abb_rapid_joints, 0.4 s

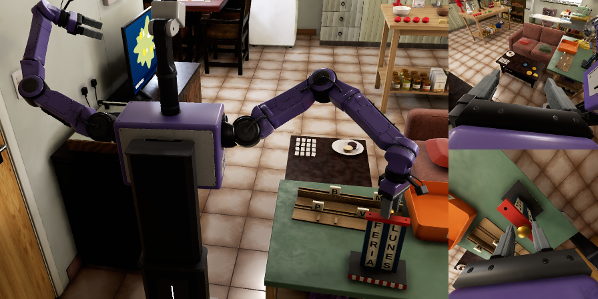R joints 145 52 -116 90 82 -84 -167, -95 -697 267, 0 1 -100, -74 68 0, 36. L joints 147 71 70 70 117 110 -90, 480 378 652, 37 -82 -43, -93 -34 -13, 94. Torso joints 820. Base. Camera -1214 -348 1148, 85 12 -52, 12 -99 -3
T_ROB_R: MoveAbsJ [144.7,52.0,-115.7,90.4,82.0,-84.0,-167.5], vmax, fine, tool0;
T_ROB_R: g_MoveTo 36.2;
T_ROB_L: MoveAbsJ [147.5,70.7,69.6,70.2,116.6,110.0,-90.5], vmax, fine, tool0;
T_ROB_L: g_MoveTo 94.0;
Set_torso [820.2];
Set_base [0.0,0.0,0.0];

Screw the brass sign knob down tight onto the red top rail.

T_ROB_R: MoveAbsJ [144.7,52.0,-115.7,90.3,82.0,-84.0,-167.4], vmax, fine, tool0;
T_ROB_R: g_MoveTo 25.2;
